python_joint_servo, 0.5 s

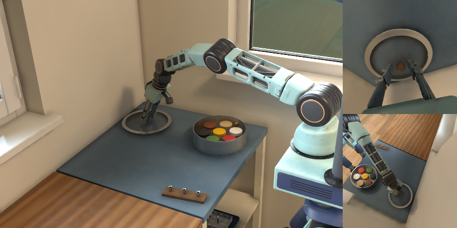R joints 7 73 -20 48 34 40 -27, 793 -187 38, 40 -4 -91, 8 100 -1, 48. Torso joints 380. Base. Camera -254 1245 990, 48 -74 -47, -85 -52 -5
arm.servo_j([0.126, 1.273, -0.354, 0.835, 0.589, 0.698, -0.475])
arm.gripper.move(0.048)
torso.move(0.380)
base.move(0.000, 0.000, 0.000)

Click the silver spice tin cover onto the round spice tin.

arm.gripper.move(0.009)
